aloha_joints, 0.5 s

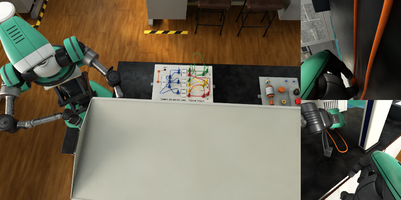R joints 100 24 -95 105 45 -55 108, 539 119 63, 1 53 -85, 100 -1 0, 18, tips 15 23 124, 15 70 125, 6 44 74, -10 41 66, -21 39 60. L joints 86 31 -83 52 23 -29 -4, 822 299 11, 57 62 -54, -74 68 0, 0, tips 15 -36 124, 16 -59 126, 6 -44 68, -10 -40 60, -21 -40 54. Torso joints 163. Base. Camera 1074 358 1396, -39 10 -92, 43 90 -8
[1.500, 0.537, -1.453, 0.908, 0.406, -0.510, -0.066, 0.00, 0.015, -0.036, 0.124, 0.016, -0.059, 0.126, 0.006, -0.044, 0.068, -0.010, -0.040, 0.060, -0.021, -0.040, 0.054, 1.748, 0.421, -1.663, 1.832, 0.780, -0.967, 1.883, 0.19, 0.015, 0.023, 0.124, 0.015, 0.070, 0.125, 0.006, 0.044, 0.074, -0.010, 0.041, 0.066, -0.021, 0.039, 0.060, 0.163, 0.000, 0.000, 0.000]

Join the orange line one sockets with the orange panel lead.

[1.502, 0.540, -1.455, 0.913, 0.414, -0.516, -0.071, 0.00, 0.016, -0.046, 0.121, 0.018, -0.046, 0.121, 0.006, -0.045, 0.063, -0.010, -0.041, 0.057, -0.021, -0.041, 0.052, 1.749, 0.420, -1.662, 1.831, 0.780, -0.967, 1.883, 0.20, 0.015, 0.024, 0.124, 0.015, 0.070, 0.125, 0.006, 0.044, 0.075, -0.010, 0.041, 0.066, -0.021, 0.039, 0.059, 0.163, 0.000, 0.000, 0.000]
